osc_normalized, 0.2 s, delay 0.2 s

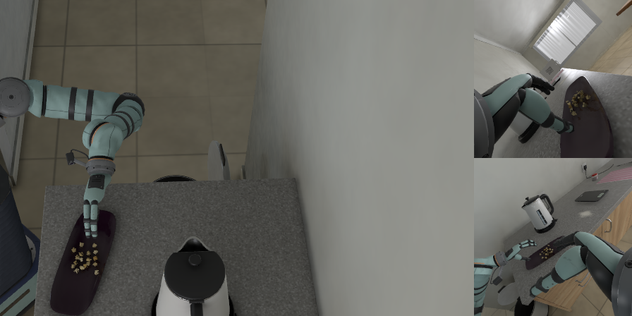R 459 -80 1111, 6 90 -43, 95 -18 -25, 81, tips 13 -10 103, 18 89 104, 3 90 105. L 607 105 972, 38 -42 -83, -54 63 -56, 72, tips 13 3 104, 18 -82 105, 3 -82 105. Camera 1292 -364 2316, -34 50 -80, 77 64 7

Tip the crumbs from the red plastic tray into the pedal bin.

[0.000, 0.000, 0.000, 0.000, 0.000, 0.000, -1.00, 0.000, 0.000, 0.000, 0.000, 0.000, 0.000, 0.000, 0.000, 0.000, 0.000, 0.001, 0.000, 0.000, 0.000, 0.000, -0.79, 0.000, 0.000, 0.000, 0.000, 0.000, 0.000, 0.000, 0.000, 0.000]
